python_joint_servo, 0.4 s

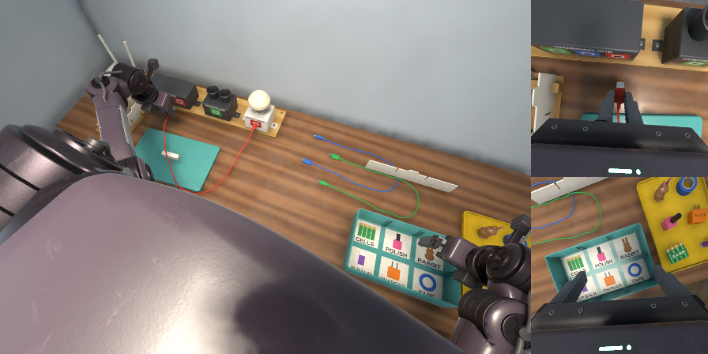R joints -16 -2 2 126 -1 -89 -2, 425 -229 168, 34 0 -94, 0 -100 0, 110. L joints 12 28 55 58 -51 -65 6, 425 652 72, 33 7 -94, 24 -97 1, 16. Torso joints 795. Base. Head 34 62. Camera 106 40 747, 39 26 -88, 56 -83 0
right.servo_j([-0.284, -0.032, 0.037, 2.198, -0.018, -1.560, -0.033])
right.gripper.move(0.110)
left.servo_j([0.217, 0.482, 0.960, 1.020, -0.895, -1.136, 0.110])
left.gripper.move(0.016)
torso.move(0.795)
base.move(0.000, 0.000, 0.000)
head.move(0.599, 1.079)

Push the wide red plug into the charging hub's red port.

left.servo_j([0.283, 0.555, 0.835, 0.844, -0.751, -1.034, 0.034])
left.gripper.move(0.000)
head.move(0.597, 1.079)
